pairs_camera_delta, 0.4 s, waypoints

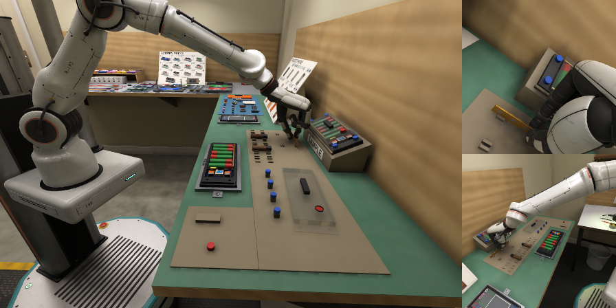R 235 -74 785, 15 88 45, 99 -12 -10, 0, tips 22 55 176, 23 75 178, 9 61 101, -14 57 90, -30 56 81. Base. Camera 1143, 1 -89 -46

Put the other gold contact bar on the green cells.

position x=-19 y=-26 z=-26 rotation rx=+0.0 ry=+0.0 rz=-0.1 thumb thumb_x=+0 thumb_y=+5 thumb_z=-2 index index_x=+1 index_y=-4 index_z=-1 middle middle_x=+0 middle_y=+1 middle_z=-7 ring ring_x=+0 ring_y=+1 ring_z=-5 little little_x=+0 little_y=+2 little_z=-5 | base forward=+0 left=+0 turn_left=+0.0
